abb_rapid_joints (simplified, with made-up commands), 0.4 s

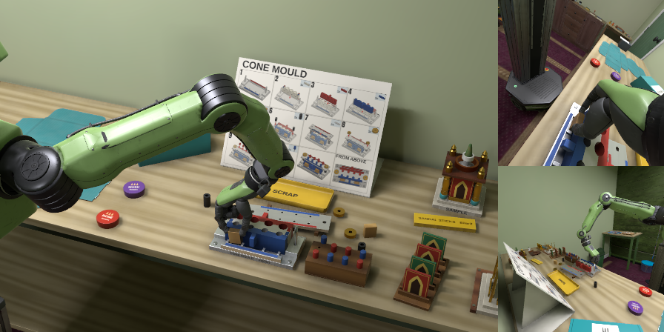R joints -59 139 85 55 49, 436 -349 62, -7 -11 -99, -17 98 -9, 13, tips 15 28 124, 15 67 125, 7 45 63, -10 43 56. Torso joints 632. Base. Camera -717 -1021 1180, 72 39 -57, 49 -87 1
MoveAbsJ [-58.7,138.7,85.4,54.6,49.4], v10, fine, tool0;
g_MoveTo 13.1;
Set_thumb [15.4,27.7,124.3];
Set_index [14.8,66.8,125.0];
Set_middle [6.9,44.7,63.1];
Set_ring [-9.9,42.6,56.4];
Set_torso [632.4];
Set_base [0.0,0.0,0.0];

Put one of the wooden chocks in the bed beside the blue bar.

MoveAbsJ [-58.6,138.8,86.2,54.0,49.6], v10, fine, tool0;
g_MoveTo 0.0;
Set_thumb [16.4,45.5,118.7];
Set_index [17.3,48.8,120.3];
Set_middle [6.9,44.7,63.0];
